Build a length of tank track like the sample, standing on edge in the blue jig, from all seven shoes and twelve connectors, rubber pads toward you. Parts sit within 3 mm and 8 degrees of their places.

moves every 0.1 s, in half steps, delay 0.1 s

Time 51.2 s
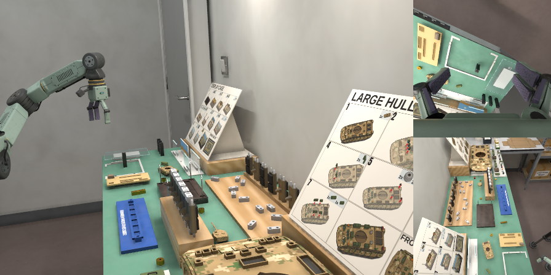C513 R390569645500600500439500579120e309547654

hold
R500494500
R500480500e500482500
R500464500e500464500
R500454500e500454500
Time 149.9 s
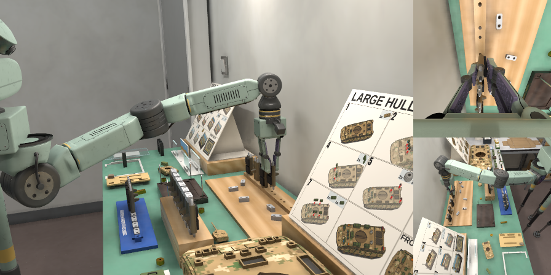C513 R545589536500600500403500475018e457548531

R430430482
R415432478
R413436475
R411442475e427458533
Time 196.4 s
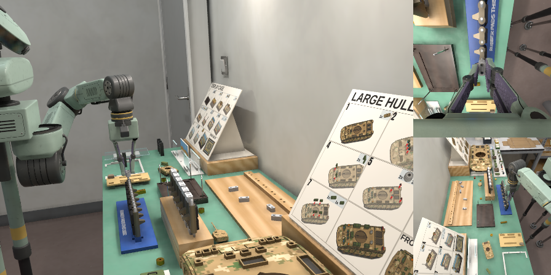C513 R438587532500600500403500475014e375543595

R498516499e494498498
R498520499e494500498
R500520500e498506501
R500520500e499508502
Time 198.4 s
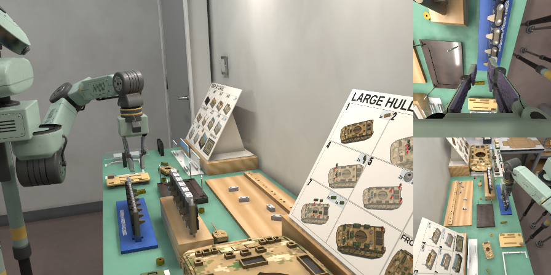C513 R447584535500600500406500465022e378539593

R606490530501436498500e583502497
R608494528501434498500e582504495
R608494528502432499500e581504490
R606496528502432499500e578504485
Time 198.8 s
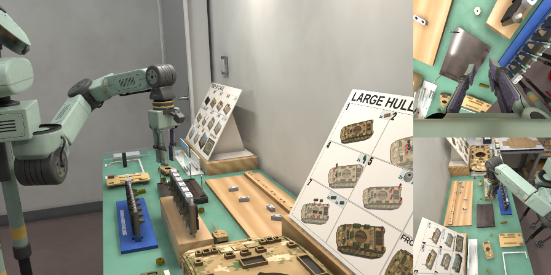C513 R473581542499600500438499422028e399537591

R608500528501430498500e572496479
R608504530501432498500e571492473
R606512530503432497500e576514479
R603524527503434497500e576524479
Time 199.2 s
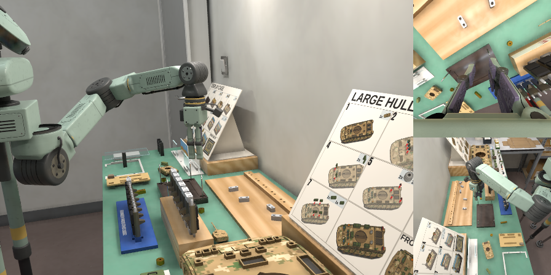C513 R496582549499600500485500401028e416537586

R599544526501438498500
R585560522501446498500
R564576517503464497500
R544584512503484497500
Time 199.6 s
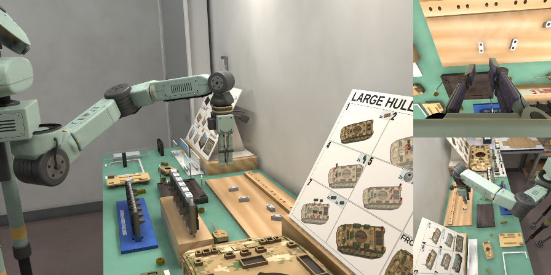C513 R514592553499600500522500402028e428541582

R523570506
R510552503
R502530501
hold
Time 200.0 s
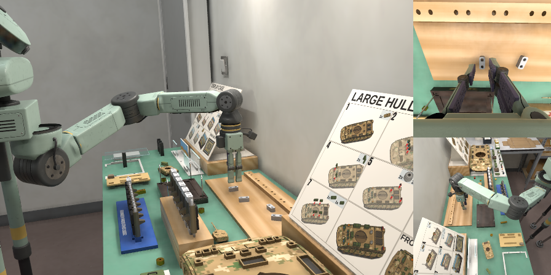C513 R518606555500600500525500403028e432549582

hold
hold
hold
R500512500500502500500
R499524502
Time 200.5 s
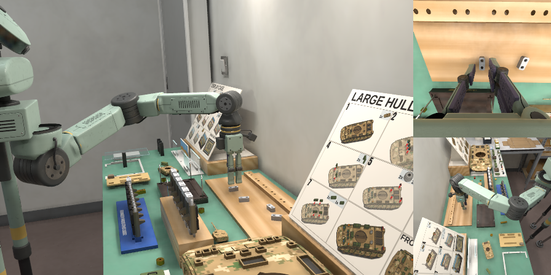C513 R518606555500600501525500403028e432549582

R501530502500502500500
R502528501
R500516500
hold
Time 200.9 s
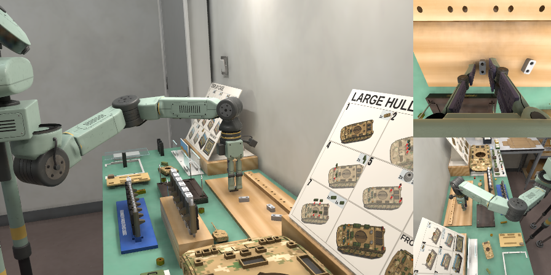C513 R518612555500600501524501403028e432552583

hold
R500500500498500499472
hold
hold
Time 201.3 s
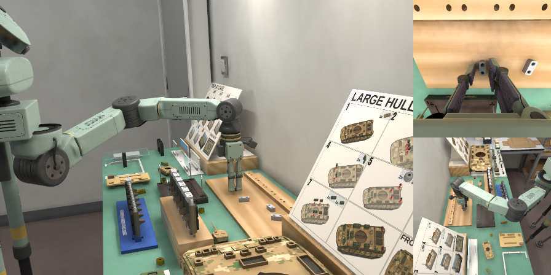C513 R518612555500600500524500403025e432552583

hold
hold
hold
hold
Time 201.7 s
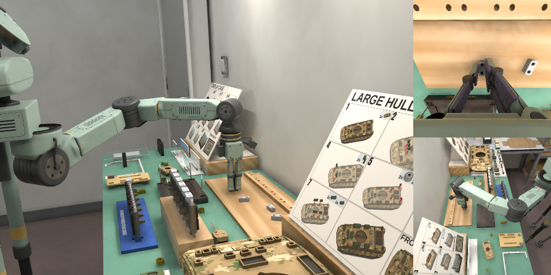C513 R518612555500600500524500403014e432552583

hold
hold
hold
R500482500
R500460500500502500500
